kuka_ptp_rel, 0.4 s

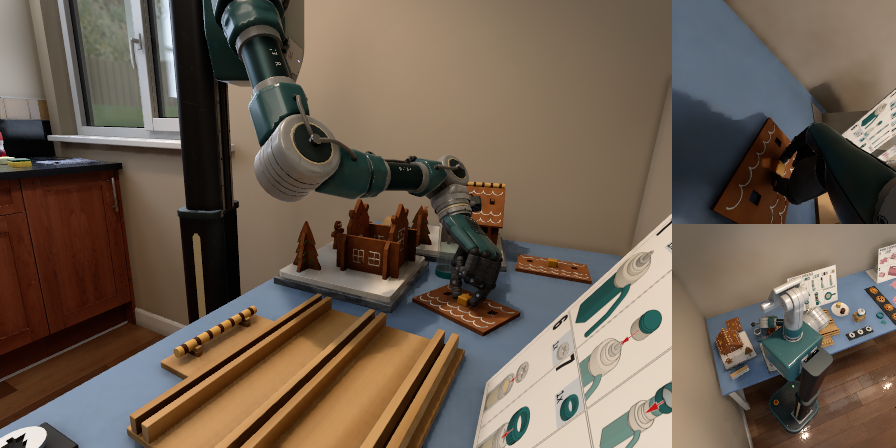R joints 21 28 -50 90 -5 -100 82, 465 -210 26, -21 -22 -95, 69 -72 1, 8, tips 15 30 124, 16 62 125, 7 43 74, -10 40 66, -21 39 59. Torso joints 845. Base. Camera 303 -831 308, -11 96 -25, 99 12 2

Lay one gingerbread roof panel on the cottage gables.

PTP_REL {A1 0.10, A2 2.03, A3 0.65, A4 5.19, A5 1.14, A6 -1.74, A7 -2.65}
GRIP(0.0)
SET_thumb({thumb_x 0.9, thumb_y 5.4, thumb_z -1.6})
SET_index({index_x 1.0, index_y -6.1, index_z -1.6})
SET_middle({middle_x 0.1, middle_y 0.2, middle_z -4.3})
SET_ring({ring_x 0.0, ring_y 0.0, ring_z -4.4})
SET_little({little_x 1.5, little_y 1.0, little_z -4.3})
